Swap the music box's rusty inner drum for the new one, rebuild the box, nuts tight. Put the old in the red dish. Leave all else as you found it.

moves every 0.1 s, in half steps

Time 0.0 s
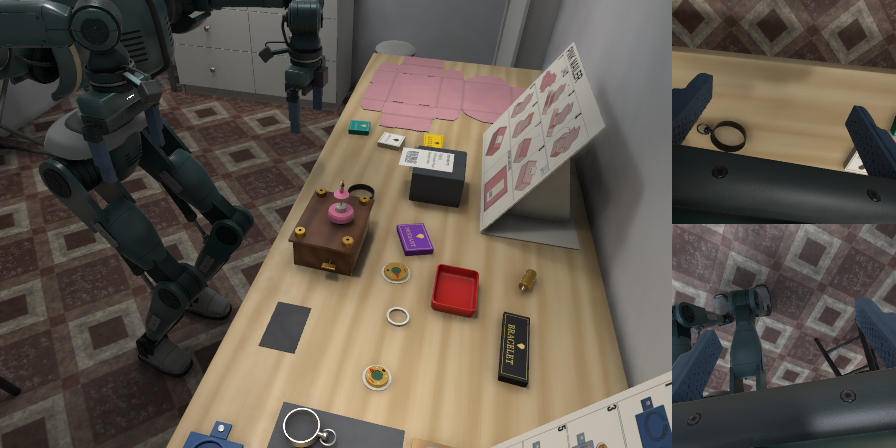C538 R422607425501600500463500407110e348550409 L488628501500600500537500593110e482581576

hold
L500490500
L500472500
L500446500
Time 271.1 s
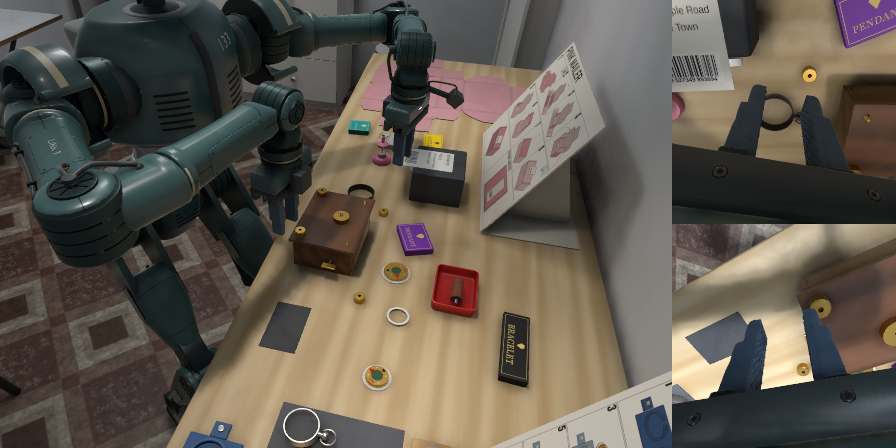C538 R481631412501600500543500590031e437580354 L536630461500600499452500412030e539587539

R431494428500444500500 L464504394500480500500e537506387
R430494426501444502500 L465504391500480500500e528504386
R430494426501444502500 L465504391500480500500e519502384
R430496426500444500500 L463504392500480500500
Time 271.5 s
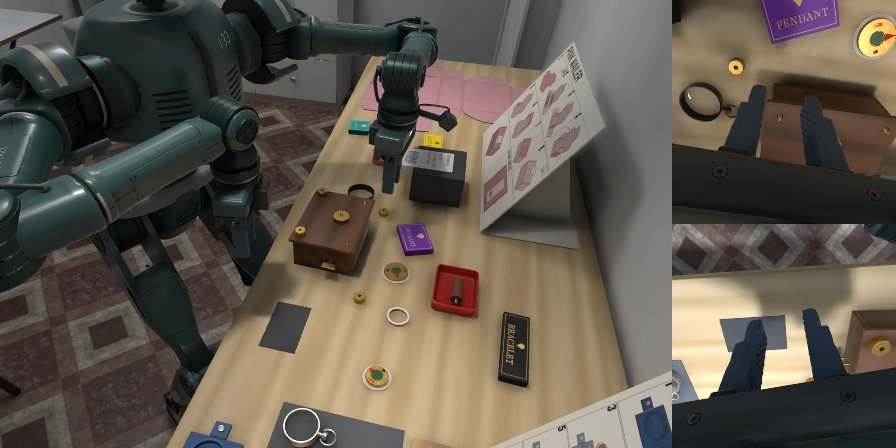C538 R467630397500600501504499600031e416580345 L528631439500600500465500406030e546588515

R430494426498444501500 L463504392500480500500
R435494429498444501500 L463502392498482501500
R439496434501444502500 L463504392498482501500
R451496446501448502500 L465504391498480501500
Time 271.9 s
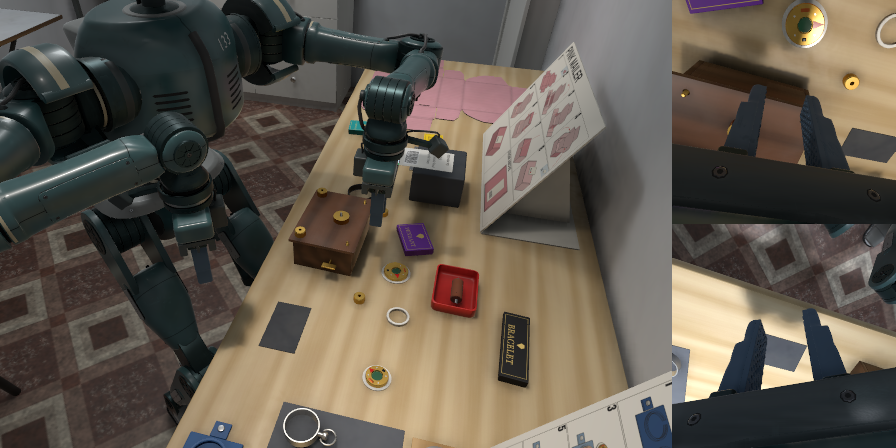C538 R453629382500600500465500594031e392582342 L520632416500600500478500402030e544589491

R467496464500456500500 L465504391499480498500
R484498482500470500500 L469518403499482498500
R493500492 L475544424498482501500
L485572452498480501500
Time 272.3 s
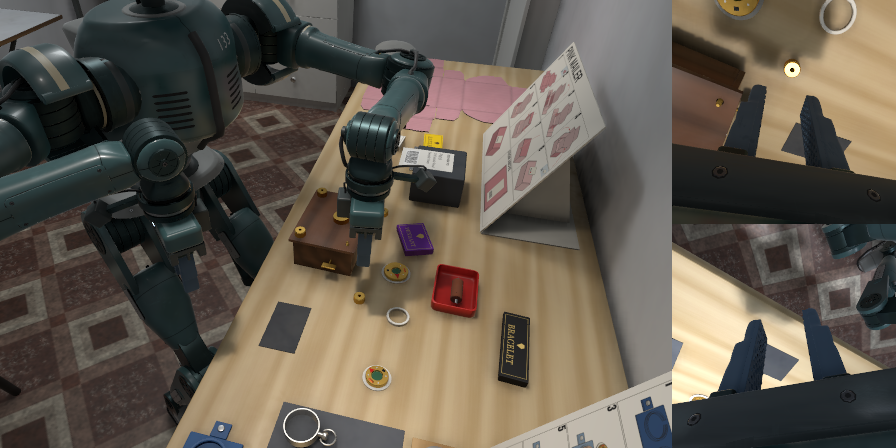C538 R450629379500600500449500586031e384582343 L514638398500600500492500400030e537590471

L495590478498480501500
L500584494500482500500
L502560499500486500500
L500532500498490501500
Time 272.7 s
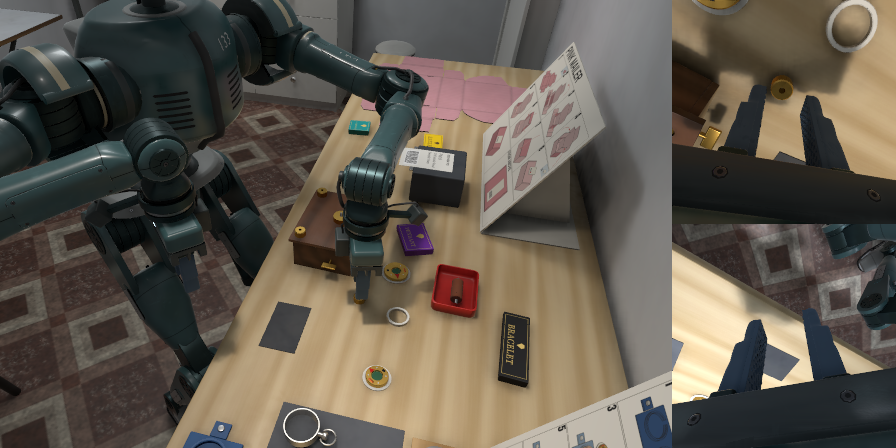C538 R450629379500600500449500586031e384582343 L514653396500600500504500400030e534598469

L501512502
hold
L500500500
hold
L500508500
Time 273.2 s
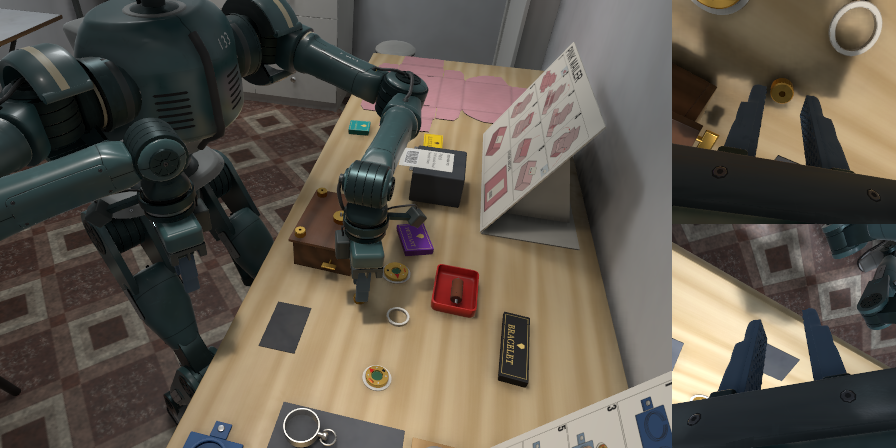C538 R450629379500600500449500586031e384582343 L514653396500600499506499400030e534599470

L500518500
L500526500
L498526501
L498520501
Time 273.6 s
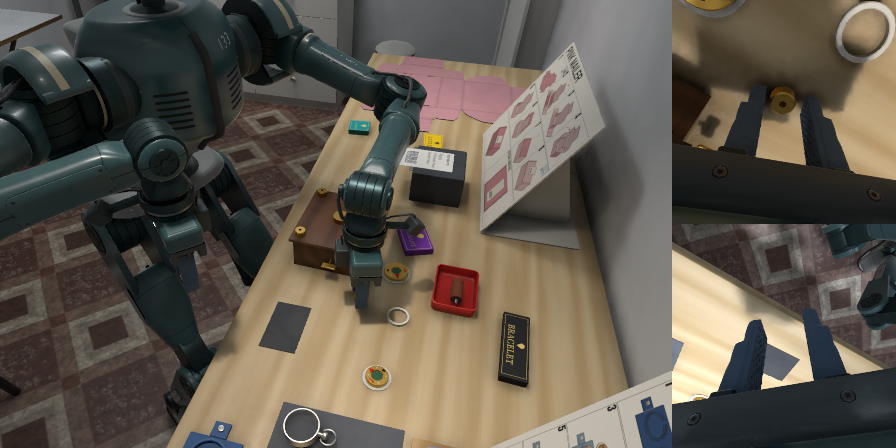C538 R450629379500600500449500586031e384582343 L514658396500600499505499400030e534601470

hold
L500502500500500500470
hold
hold
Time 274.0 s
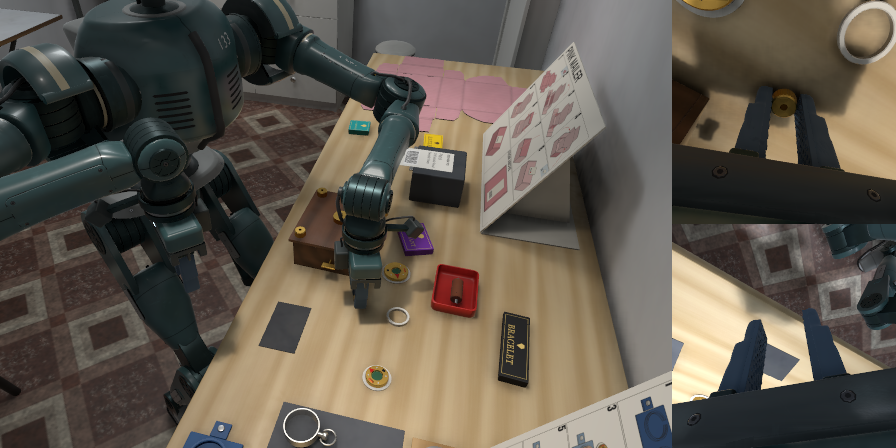C538 R450629379500600500449500586031e384582343 L513659396500600499505499400020e534601470

hold
hold
hold
L502494499
L502484499
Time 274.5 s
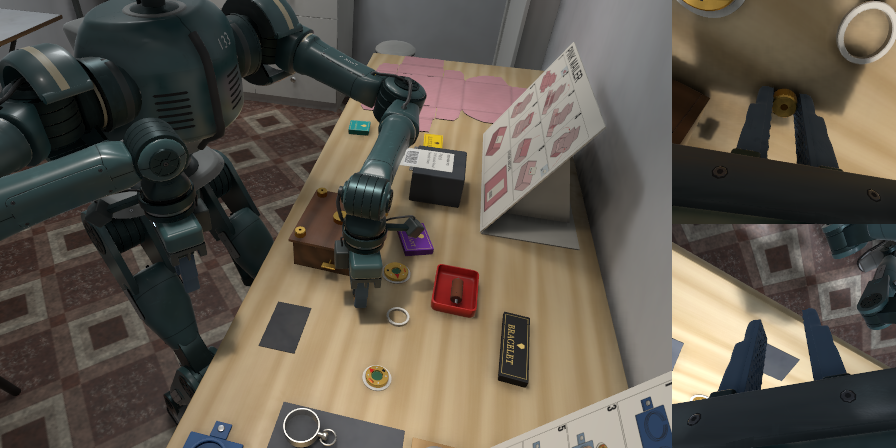C538 R450629379500600500449500586031e384582343 L514658396500600499505499400019e534601470

L500464500500494500500
L498440501500484500500
L499418503502470499500
L499404503500460500500
